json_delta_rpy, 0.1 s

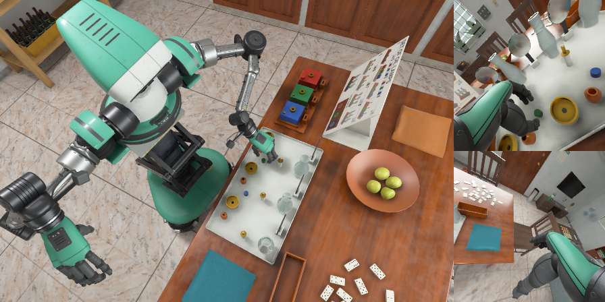R 397 -418 435, 0 0 -100, 94 -34 0, 96, tips 15 -12 123, 21 106 124, 4 106 125, -13 107 122, -28 104 102. L 472 179 48, 6 1 -100, -99 -11 -6, 40, tips 15 -19 125, 24 -74 125, 6 -74 126, -10 -40 66, -21 -39 60. Base. Camera 755 -260 1092, -36 31 -88, 78 62 -10

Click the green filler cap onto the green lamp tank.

{"left": {"position": {"x": 0.1, "y": 0.0, "z": -6.2}, "grip": 0.31, "thumb": {"thumb_x": 0.0, "thumb_y": -3.0, "thumb_z": 0.0}, "index": {"index_x": 0.0, "index_y": 2.5, "index_z": 0.0}, "middle": {"middle_x": 0.0, "middle_y": 3.0, "middle_z": 0.0}}}
